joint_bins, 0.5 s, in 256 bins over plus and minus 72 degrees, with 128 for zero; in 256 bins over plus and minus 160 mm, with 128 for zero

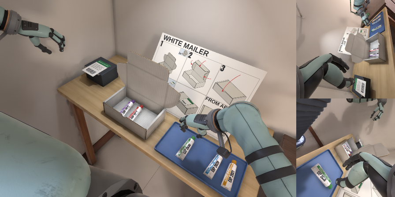R joints 21 54 -23 112 95 -74 -29, 431 -222 893, 24 -4 -97, 17 99 0, 35, tips 13 15 104, 18 63 106, 3 63 105. L joints 19 26 23 133 102 -124 12, 417 277 1056, 38 -1 -93, -60 76 -25, 26, tips 13 -20 104, 18 -59 105, 4 -58 105. Torso joints 290. Base. Camera 38 -202 1384, 67 24 -70, 40 -91 7

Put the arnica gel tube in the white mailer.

111 140 147 107 159 125 86 112 128 128 128 128 128 128 128 128 128 128 128 128 128 128 128 128 84 128 128 128 128 128 128 128 128 128 129 128 128 128
